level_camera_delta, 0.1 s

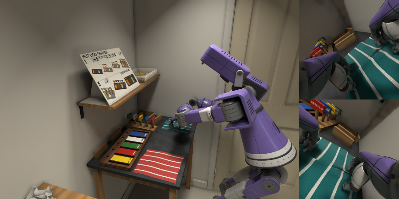R 269 771 1566, 0 100 0, -86 0 51, 38, tips 15 20 124, 21 74 125, 4 74 125, -13 74 122. L 206 771 1421, 0 100 1, 87 0 -50, 38, tips 15 -21 124, 21 -73 125, 4 -73 125, -12 -74 122. Base. Camera 792, -1 34 94, 100 2 0

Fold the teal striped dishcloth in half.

R498505501500498500501t500499500i500500500m500500500r500500500 L501504500500496500501t500500500i500500500m500500500r500500500 B500500500
